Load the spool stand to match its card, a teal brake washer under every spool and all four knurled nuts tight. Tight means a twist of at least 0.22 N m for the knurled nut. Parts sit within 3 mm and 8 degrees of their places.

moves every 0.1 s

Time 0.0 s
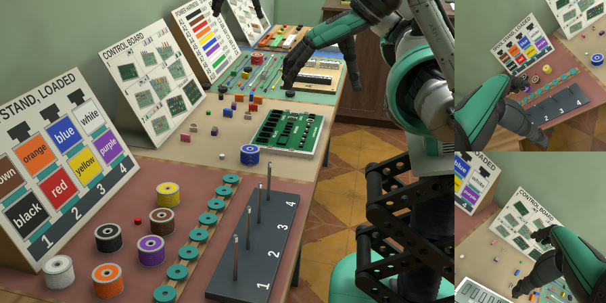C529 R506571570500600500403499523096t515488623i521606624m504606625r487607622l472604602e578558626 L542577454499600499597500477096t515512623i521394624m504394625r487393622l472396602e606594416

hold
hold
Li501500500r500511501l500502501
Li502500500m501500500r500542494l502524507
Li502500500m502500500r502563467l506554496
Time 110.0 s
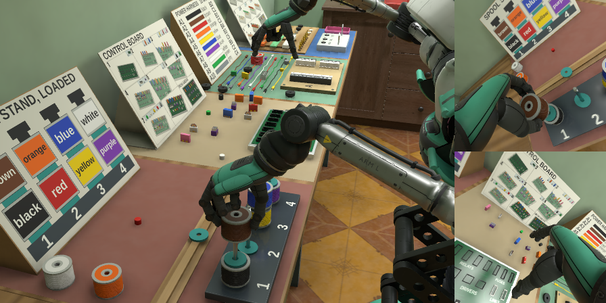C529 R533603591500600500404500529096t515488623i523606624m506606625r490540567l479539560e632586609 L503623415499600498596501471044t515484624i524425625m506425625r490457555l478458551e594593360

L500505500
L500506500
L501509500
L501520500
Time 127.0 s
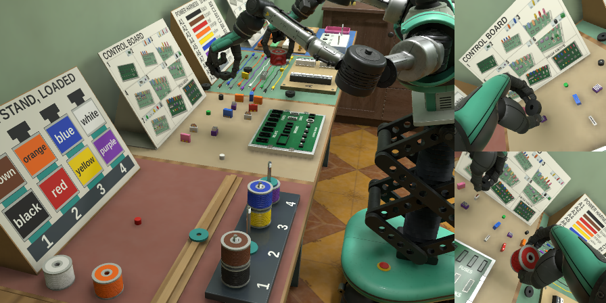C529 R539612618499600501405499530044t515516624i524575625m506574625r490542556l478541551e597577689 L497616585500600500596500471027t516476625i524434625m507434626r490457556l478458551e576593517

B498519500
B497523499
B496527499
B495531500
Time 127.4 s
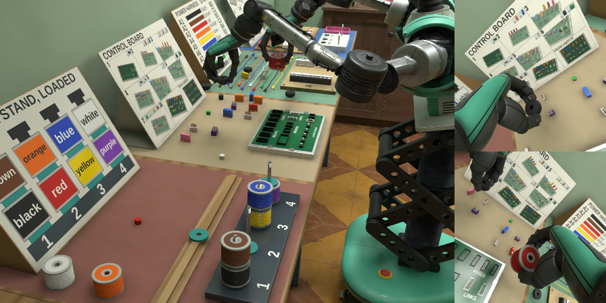C529 R537613608499600501405499530044t515516624i524575625m506574625r490542556l478541551e596577680 L495616574500600500596500470027t516476625i524434625m507434626r490457556l478458551e574593508

B495534500
B495538500
B494542500
B494544499
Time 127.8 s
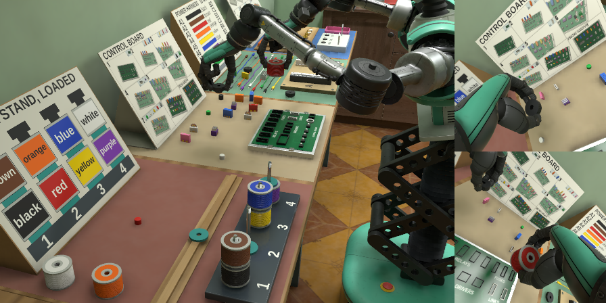C529 R534613591499600501405499530044t515516624i524575625m506574625r490542556l478541551e593577663 L493617558500600500596500470027t516476625i524434625m507434626r490457556l478458551e571593491

B494547499
Lt500486497m499507497 B493550500
B492552500
B492554499
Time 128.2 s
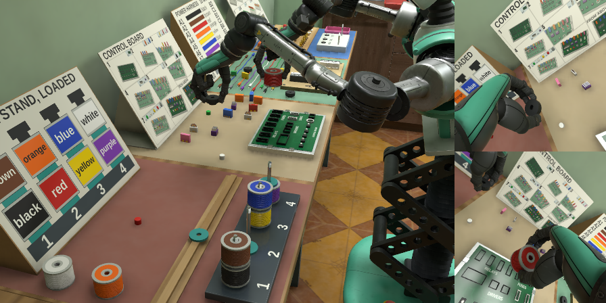C529 R531612570499600501405499530044t515516624i524575625m506574625r490542556l478541551e590577643 L489616536500600500595500470027t516476625i524434625m506434625r490457556l478458551e568593471

B492556499
B492558499
B492559500
B492560500
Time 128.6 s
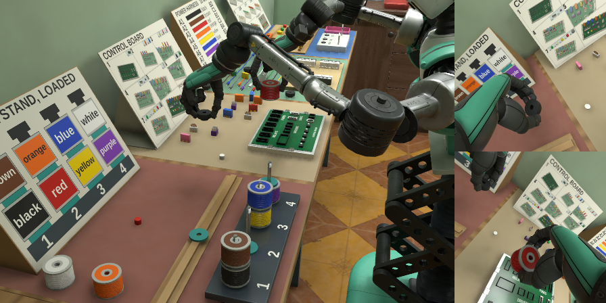C529 R526612545499600501405499530044t515516624i524575625m506574625r490542556l478541551e586577618 L485617511500600500595500470027t516476625i524434625m506434625r490457556l478458551e563593446

B491560499
B491560499
B492560500
B492560500
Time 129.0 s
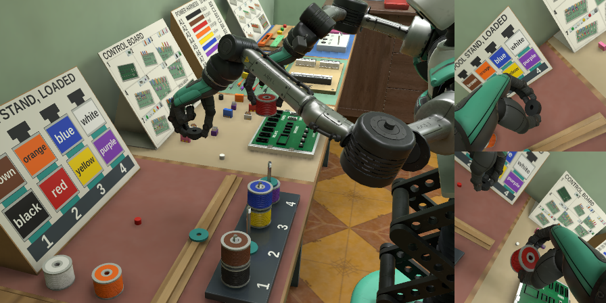C529 R522612519499600501405499531044t515516624i524575625m506574625r490542556l478541551e582577592 L481616486500600500595500470027t516476625i524434625m506434625r490457556l478458551e559593420

B492559499
B492558499
B492557499
B492556499
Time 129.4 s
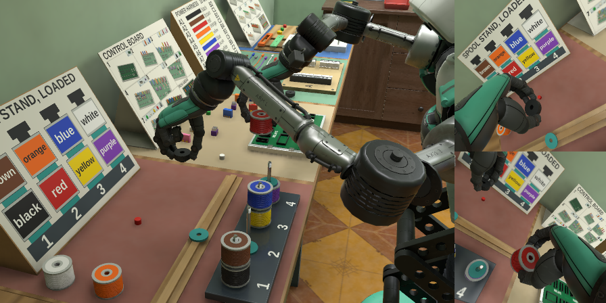C529 R518612495499600501405499531044t515516624i524575625m506574625r490542556l478541551e578577567 L476616462500600500595500470027t516476625i524434625m506434625r490457556l478458551e554593396

B492554500
B493551500
B493548500
B493546499
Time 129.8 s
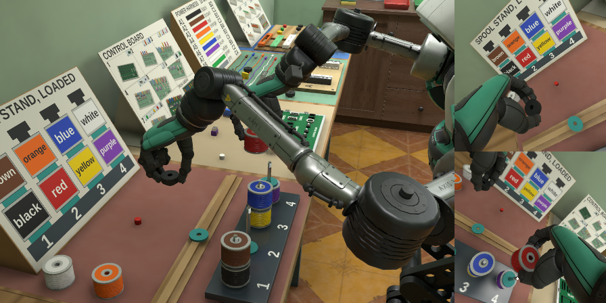C529 R514613473500600501405499531044t515516624i524575625m506574625r490542556l478541551e574577545 L472617440500600500595500470027t516476625i524434625m506434625r490457556l478458551e551593373

B494543499
B495540500
B495537500
B495533500
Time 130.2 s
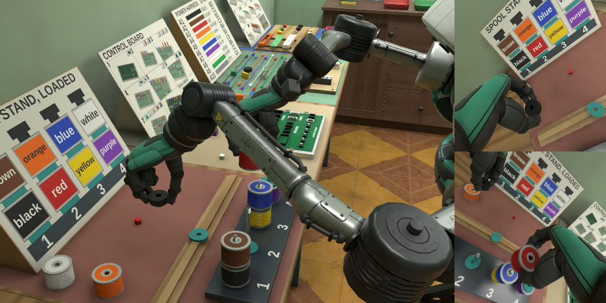C529 R511613456500600501405499531044t515516624i524575625m506574625r490542556l478541551e571577528 L469617423500600500595500469027t516476625i524434625m506434625r490457556l478458551e547593356

B496529500
B496525500
B497521499
B498517500
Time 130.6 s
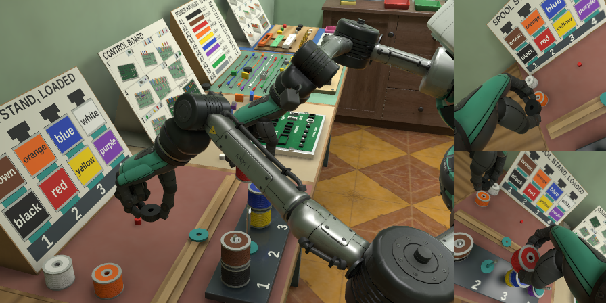C529 R510612446499600501405499531044t515516624i524575625m506574625r490542556l478541551e569577517 L468616413500600500595500469027t516476625i524434625m506434625r490457556l478458551e546593345

B498513500
B498508500
B499504500
hold
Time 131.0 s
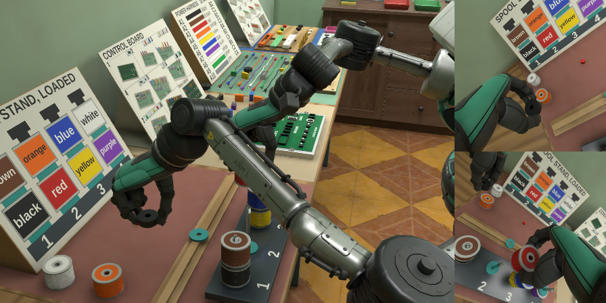C529 R509612443499600501405499531044t515516624i524575625m506574625r490542556l478541551e569577513 L467616410500600500595500469027t516476625i524434625m506434625r490457556l478458551e545593341

hold
hold
hold
R502507486
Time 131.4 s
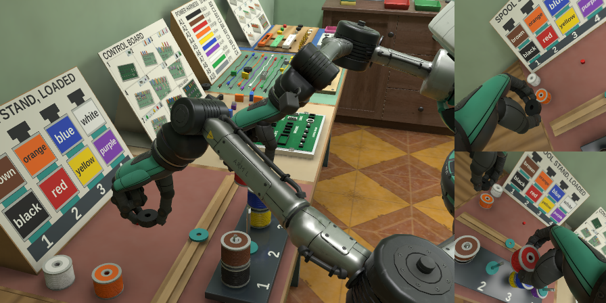C529 R509613443499600501405499531044t515516624i524575625m506574625r490542556l478541551e569577513 L467616410500600500595500469027t516476625i524434625m506434625r490457556l478458551e545593341

R503516476
R502520481
R500518493
R500513500
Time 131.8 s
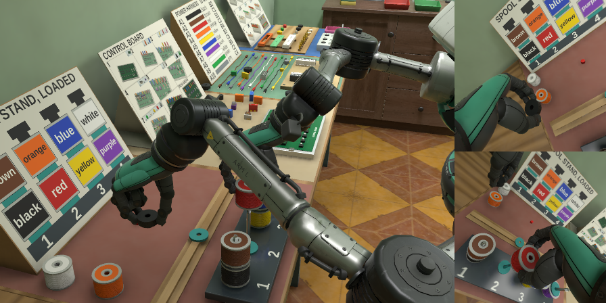C529 R510621436500600502405499531044t515516624i524575625m506574625r490542556l478541551e567579508 L467617410500600500595500469027t516476625i524434625m506434625r490457556l478458551e545593341

R501507501 Lt499486496m501507497
R501505501
R501505500
R500506500
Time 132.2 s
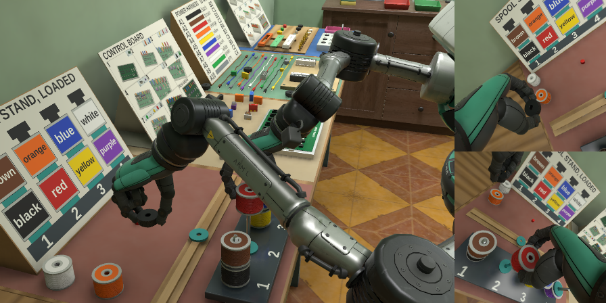C529 R510624437499600501405499531044t515516624i524575625m506575625r490542556l478541551e566581508 L467616410500600500595500469027t514476624i524435625m507434625r490457556l478458551e545593341

R500508500 Lt502486497m499507498
R500516500
R501524500
R501529500i500493499m500493497r500501500
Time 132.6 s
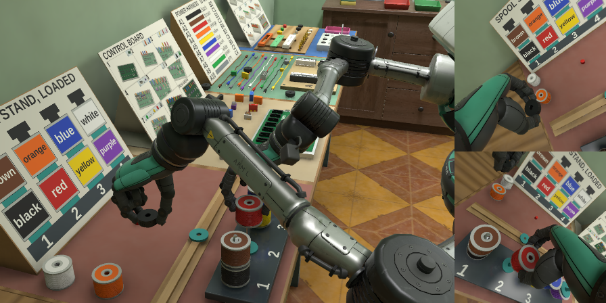C529 R510632437499600501405499531044t515516624i524575625m506575625r490542556l478541551e566584508 L467616410500600500595500469027t514476624i524435625m507434625r490457556l478458551e545593341

R500529500
R500529500
R501527500
R501520499
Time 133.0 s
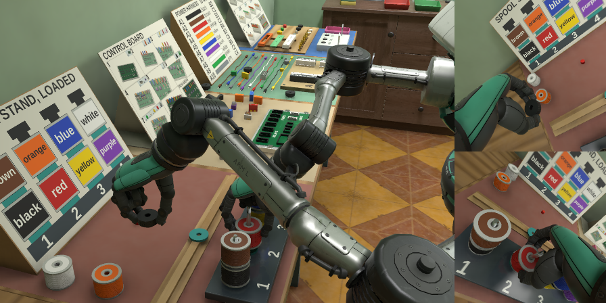C529 R510644437500600501405499531044t515516624i524575625m506574625r490543556l478541551e565589509 L467616410500600500595500469027t514476624i524435625m507434625r490457556l478458551e545593341

R501512500 Lt503486497
R501505500
hold
hold
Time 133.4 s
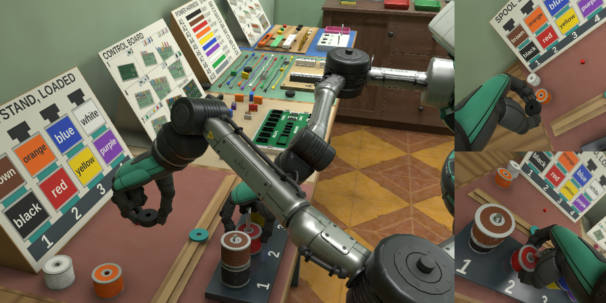C529 R510647437499600501405499531044t515516624i524575625m506574625r490543556l478541551e565591508 L467616410500600500595500469027t516476624i524435625m507434625r490457556l478458551e545593341

R500500499500501500500t501510499i499495500m500494499
R500499499500502500500t500503500i500498500m500498500
R500499500500501500500t500499500i500501500m500501500
R501497500500499500500t500499500
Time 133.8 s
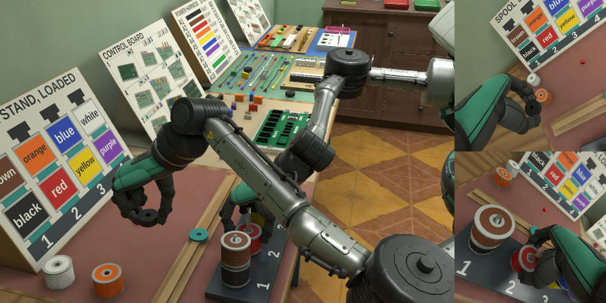C529 R509647437500600501405499532047t515514624i524576625m506576625r490543556l478541551e565591508 L467616410500600500595500469027t516476624i524435625m507434625r490457556l478458551e545593341

R501486500500498500500t500498500i500502500m500502500
R500472500t500498500i500502500m500502500
R500459500t500495500i500506500m500506500r500499501l500499501
R501453503i500507500m500507500r500498504e503482502
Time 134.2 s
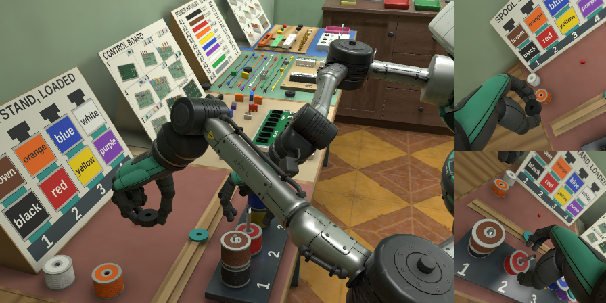C529 R510633437499600501405499531055t514511624i524581625m506581625r490542557l478541551e566586509 L467616410500600500595500469027t516476624i524435625m507434625r490457556l478458551e545593341

R505458516r500499503l501498505e506485514
R510468530r500499506l501499504 L503500501500499500500
R513481542i499501500m500501500r500499505 L514502503500494500500
R515491549r500499505l500500502 L527502505499489500500
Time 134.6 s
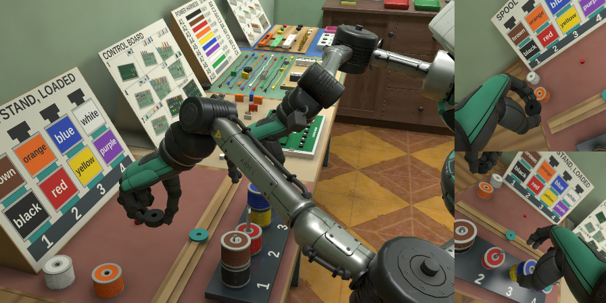C529 R514622451499600501405499531060t515509624i524584625m506584625r490540564l479540556e570581519 L471617411500600500597500475027t516476624i524435625m507434625r490457556l478458551e546593340

R517496552r500500502 L539504505499484500500
R518496552r500500502l500500502 L545504507499482500500
R517496552 L547505507499481500500
R517497552500500499500l501500502 L547506507498480500500
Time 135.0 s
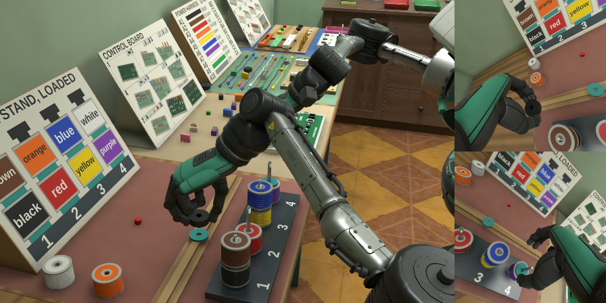C529 R521620473499600501405499531060t515509624i523585625m506584625r490540566l478539558e582581539 L490619413498600500600502502027t516476624i524435625m507434625r490457556l478458551e548593337

R517497552 L545506507498481500500
R516497551 L540504506499484500500e494496508
R516497551l500500501 L524502504499490499500
R517496551 L509501501
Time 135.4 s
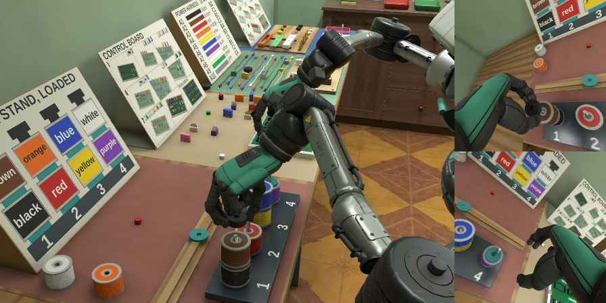C529 R528619495499600501405499531060t515509624i523585625m506584625r490540566l479539559e600584555 L503621415498600498598503521027t516476624i524435625m507434625r490457556l478458551e547592339

R517496552500500499500
R516497550
R515497546 L500499500
R513497539500500500500
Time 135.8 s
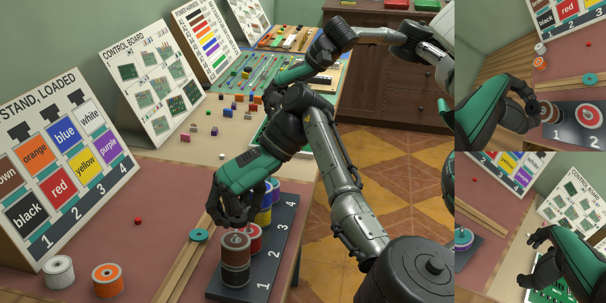C529 R535617516500600500405500531061t515509624i523585625m506584625r490540566l479539560e620588563 L503621415499600498598502521027t516476624i524435625m507434625r490457556l478458551e546592339

R507498523
hold
hold
hold
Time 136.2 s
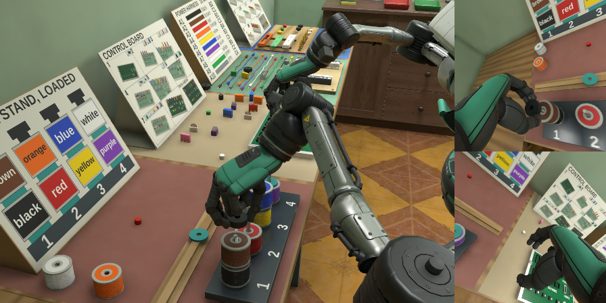C529 R536617519500600500405500531061t515509624i523585625m506584625r490540566l479539560e626589564 L503621415499600498598502521027t516476624i524435625m507434625r490457556l478458551e546592340

hold
R501499500
L500503500
L499509501
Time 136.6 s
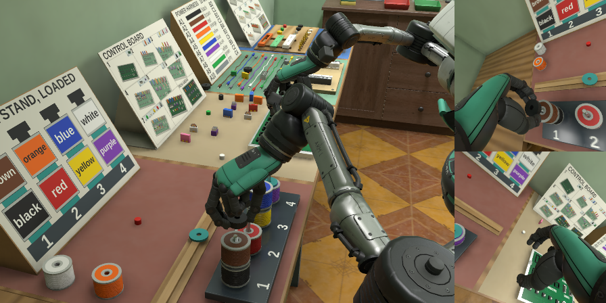C529 R536617519500600500405500531061t515509624i523585625m506584625r490540566l479539560e626589564 L503622415499600498598502521027t516476624i524435625m507434625r490457556l478458551e546592340

L499511501
L500509501
L501506500
L501505500
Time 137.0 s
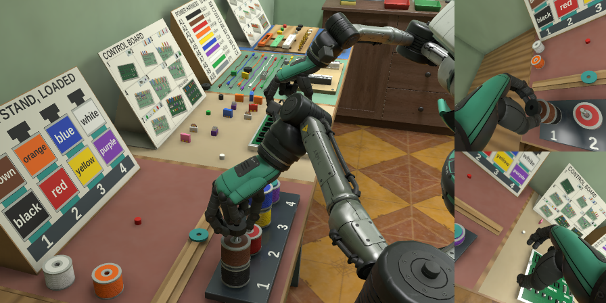C529 R536617519500600500405500531061t515509624i523585625m506584625r490540566l479539560e626589564 L503626416499600498598502521027t516476624i524435625m507434625r490457556l478458551e546593339

L500505500
L500505500
L500504499500511500500
L501503499500532499500
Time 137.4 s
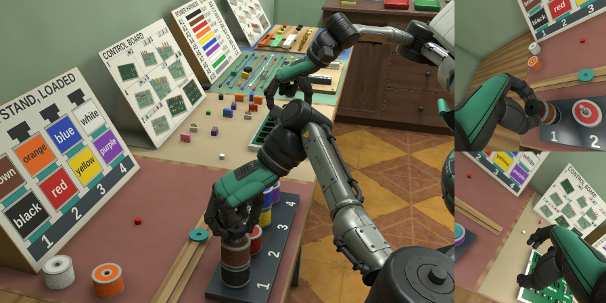C529 R536617519500600500405500531061t515509624i523585625m506584625r490540566l479539560e626589564 L503627416499600497600501509026t516476624i524435625m507434625r490457556l478458551e548594338

L501502499500547499500
L502499500501551499500
L501498500501540500500
L500498500501521501500
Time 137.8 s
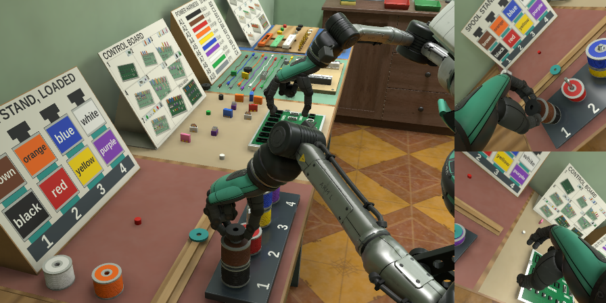C529 R536617519500600500405500531061t515509624i523585625m506584625r490540566l479539560e626589564 L503628416499600498586500449026t517476624i524434625m507434625r490457556l478458551e559595328

hold
hold
Lt499486497m500507497
L496499499t499493499i499504499m500504499
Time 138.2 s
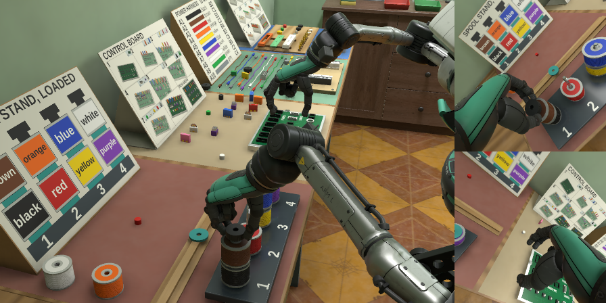C529 R536617519500600500405500531061t515509624i523585625m506584625r490540566l479539560e626589564 L503628416498600498585500447027t517476624i524435625m507434625r490457556l478458551e560595327

L487501496t501500500i500501500m499500500
L478501497t500500499i500498500m500498500
L472501503t498497499i500496500m500496500e486498511
L474502512t499494499i500496500m500496500
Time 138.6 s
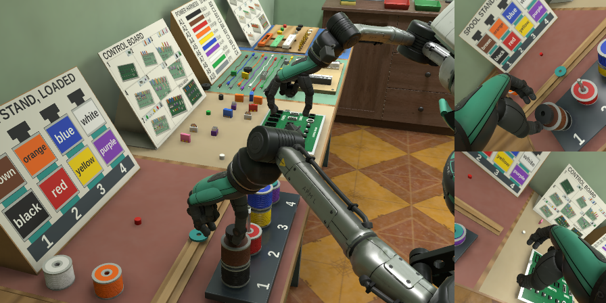C529 R537617519500600500405500531061t515509624i523585625m506584625r490540566l479539560e626589564 L494628415499600498585500447040t512488625i523433625m506433625r490457556l478458551e557595329

L479501521t503492499i500497500m500496500
L490501524t505499500i500491500m500490500r500502504l501502502
L500500522t504509500i500486500m500486500r500501504l500501503
L509500514t500512500i500485500m500486500r500502507l501502505
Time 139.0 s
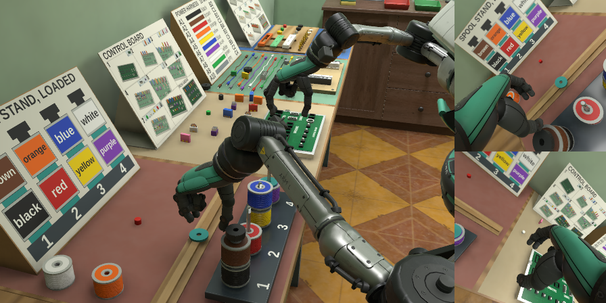C529 R536617520500600500405500531061t515509624i523585625m506584625r490540566l479539560e626589564 L491628425498600498585500447052t517487624i523421625m506420625r490458559l478459554e549595336

L516500507t499508500l500501503
L519500499t499506500r500500503
L518501491t498507500r500500502l500500502
L513500484t497508500r500500502
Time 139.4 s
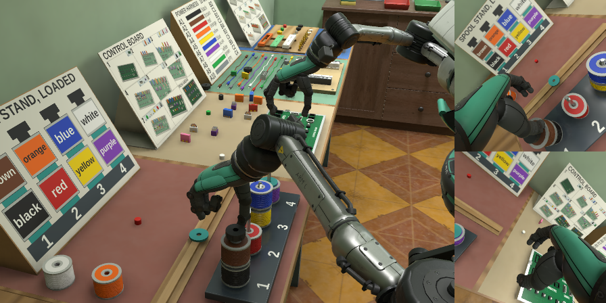C529 R536617520500600500405500531061t515509624i523585625m506584625r490540566l479539560e626589564 L498628424498600498585501447060t519489624i523414625m506414625r490459564l478460557e551595334

L506500480t495508500r500500502
L497500480500500500500t493507500r500500502l501500501
L488500484
L483500491t493499499l501500501
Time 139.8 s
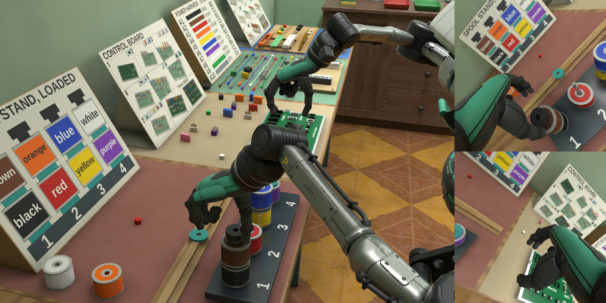C529 R537617519500600500405500531061t515509624i523585625m506584625r490540566l479539560e626589564 L496628417498600498585501447070t514500624i523414625m506414625r490459566l479460559e556595330

L480500500t496496499l500501501
L482499509t498493500
L487500515t501493500
L495500518t504493501
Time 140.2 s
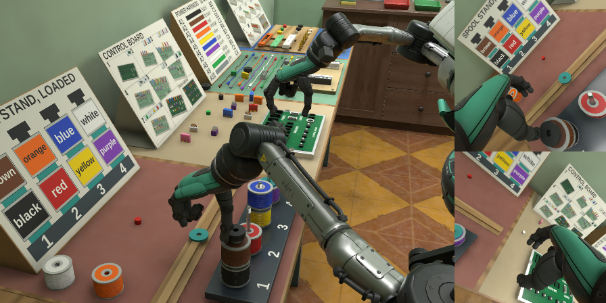C529 R536617519500600500405500531061t515509624i523585625m506584625r490540566l479539560e626589564 L489628420498600498585501447066t508496623i523414625m506414625r490459566l478461560e552596334

L504500519t506493501
L512500515t508496501
L519501508t509500501e501496499
L521501500t508504501
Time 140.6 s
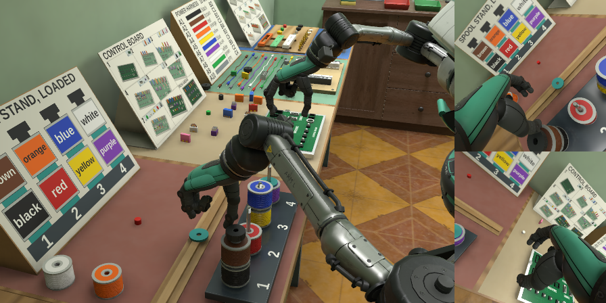C529 R536617520500600500405500531061t515509624i523585625m506584625r490540566l479539560e626589564 L494628426498600498585501447055t515484624i523414625m506414625r490459566l478461560e549595336

L520501491t506507500
L515500484t502509500
L507500480t498510500
L497500481t495508500
